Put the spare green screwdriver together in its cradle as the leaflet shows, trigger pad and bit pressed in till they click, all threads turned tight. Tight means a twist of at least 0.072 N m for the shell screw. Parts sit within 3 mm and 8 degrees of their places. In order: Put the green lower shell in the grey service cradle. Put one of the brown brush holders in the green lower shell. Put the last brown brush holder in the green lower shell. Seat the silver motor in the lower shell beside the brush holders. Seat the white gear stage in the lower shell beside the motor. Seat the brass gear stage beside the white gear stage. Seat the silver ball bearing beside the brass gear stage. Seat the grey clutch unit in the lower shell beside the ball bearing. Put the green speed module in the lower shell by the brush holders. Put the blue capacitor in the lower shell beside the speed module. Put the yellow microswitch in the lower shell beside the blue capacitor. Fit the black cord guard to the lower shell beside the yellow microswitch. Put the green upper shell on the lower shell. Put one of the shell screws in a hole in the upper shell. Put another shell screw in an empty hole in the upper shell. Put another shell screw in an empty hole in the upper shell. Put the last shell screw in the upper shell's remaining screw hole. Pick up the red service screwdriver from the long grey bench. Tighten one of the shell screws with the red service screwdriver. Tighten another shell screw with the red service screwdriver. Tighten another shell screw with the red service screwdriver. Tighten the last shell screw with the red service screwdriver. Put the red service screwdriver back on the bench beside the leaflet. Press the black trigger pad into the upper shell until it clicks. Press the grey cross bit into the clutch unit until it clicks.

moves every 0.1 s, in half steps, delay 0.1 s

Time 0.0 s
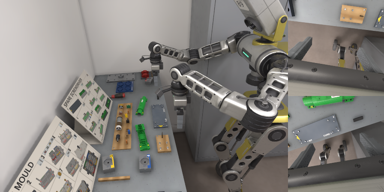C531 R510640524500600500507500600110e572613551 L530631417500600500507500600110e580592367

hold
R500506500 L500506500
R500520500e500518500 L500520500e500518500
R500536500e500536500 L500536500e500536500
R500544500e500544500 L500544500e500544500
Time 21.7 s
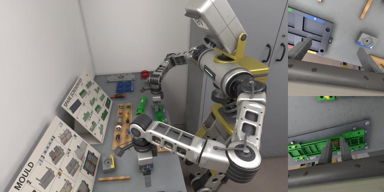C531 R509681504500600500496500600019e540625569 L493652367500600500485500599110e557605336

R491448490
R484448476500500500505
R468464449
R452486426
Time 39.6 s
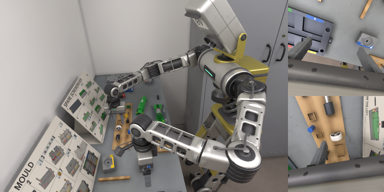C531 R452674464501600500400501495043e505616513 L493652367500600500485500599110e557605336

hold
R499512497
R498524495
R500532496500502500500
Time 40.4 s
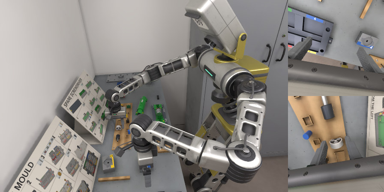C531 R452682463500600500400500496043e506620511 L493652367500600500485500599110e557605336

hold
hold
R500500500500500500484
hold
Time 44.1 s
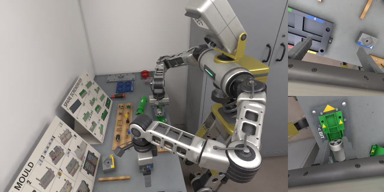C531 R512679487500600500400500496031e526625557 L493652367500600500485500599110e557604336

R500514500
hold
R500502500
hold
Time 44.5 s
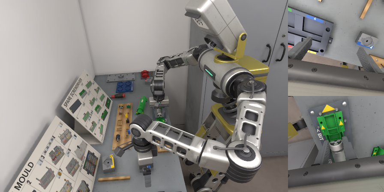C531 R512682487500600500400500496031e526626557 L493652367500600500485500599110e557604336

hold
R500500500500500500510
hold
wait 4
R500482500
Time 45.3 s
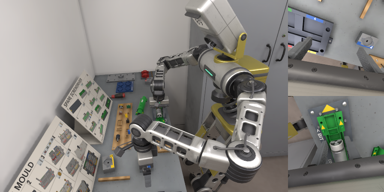C531 R512682487500600500400500496041e526626557 L493652367500600500485500599110e557604336

R497462501
R489448506
R475446513500500500497
R448464525
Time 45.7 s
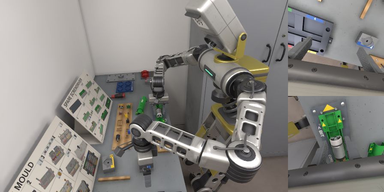C531 R511675487500600500400500496041e525623558 L493652367500600500485500599110e557604336

R424486539
R410498546
R407500547
R405500548
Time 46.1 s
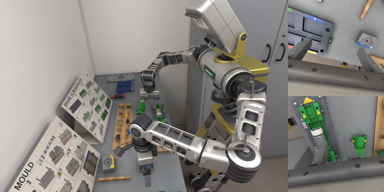C531 R497670494500600500400500496038e526618561 L493652367500600500485500599110e557604336

R405500548
R407500547
R407500547e480486485
R407500547
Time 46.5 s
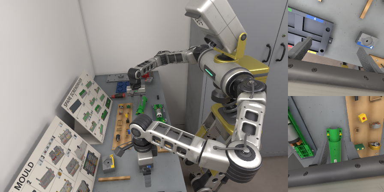C531 R477670505501600500400501496038e524616559 L493652367500600500485500599110e557604336

R407500547499502502500
R411500544
R420502539
R446516524502500501500
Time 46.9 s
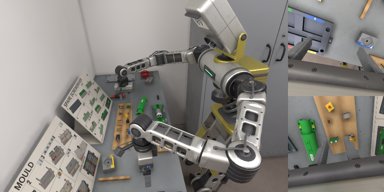C531 R457670515501600499400501497038e518614554 L493652367500600500485500599110e557605336

R474528510
R492522503
hold
hold
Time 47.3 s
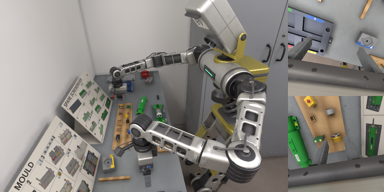C531 R450674519501600500400501497038e515615548 L493652367500600500485500599110e557605336

hold
R500512500
R500524500
R500530500500498500500
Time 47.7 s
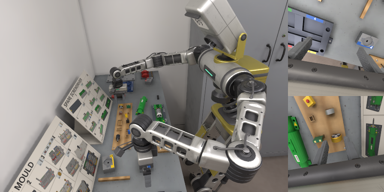C531 R450675519500600500400500497038e515616549 L493652367500600500485500599110e557605336

R498530499
R498530499
R500528500
R500516500
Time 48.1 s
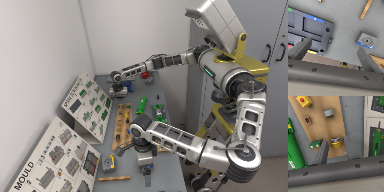C531 R449681519500600500400500496038e515618547 L493652367500600500485500599110e557605336

hold
R500500500
R500500500500500500490
hold
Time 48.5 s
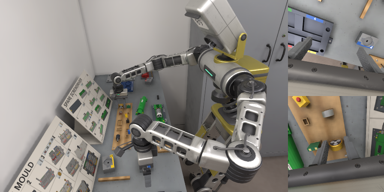C531 R449683519500600500400500496038e515619547 L493652367500600500485500599110e557605336

hold
hold
R500500500500500500496
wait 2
R500478500
R500456500
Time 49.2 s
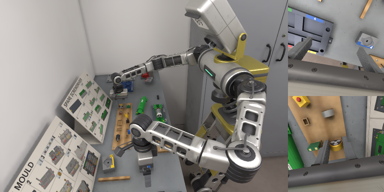C531 R450683519500600500400500496031e515619547 L493652367500600500485500599110e557605336

R501438498
R509434495
R535446480e511476529
R564466465
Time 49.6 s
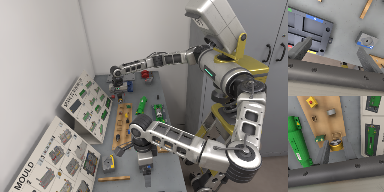C531 R451670518500600500400500496031e515615549 L493652367500600500485500599110e557605336

R584486452
R595496448
R598500445
R599502443
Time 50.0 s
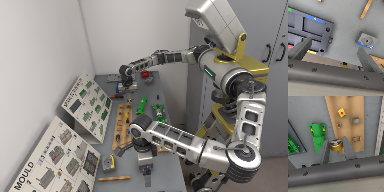C531 R469667508500600500400500496031e521614557 L493652367500600500485500599110e557605336

R597502442
R597500444
R598500445
R598502445
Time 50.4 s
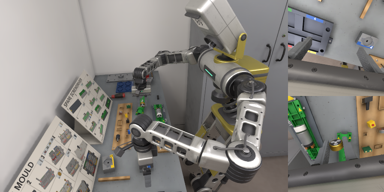C531 R490667496500600500400500496031e523616559 L493652367500600500485500599110e557605336

R597504444
R588506449
R564524463
R538542477
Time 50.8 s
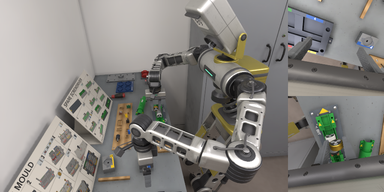C531 R509668484500600500400500496031e522620556 L493652367500600500485500599110e557605336

R517550490e504518495
R506546496
R500528500
hold
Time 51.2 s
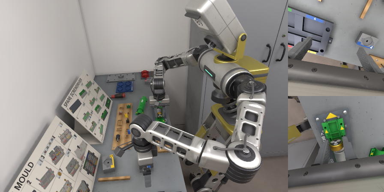C531 R513678482501600500400501496031e523625554 L493652367500600500485500599110e557605336

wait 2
R498500499
R497502501
R499508502
R499512502
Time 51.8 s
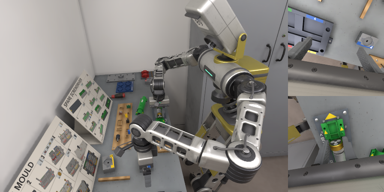C531 R512679482500600500400500496031e523625554 L493652367500600500485500599110e557605336

R500514500
R501514498
hold
R500502500
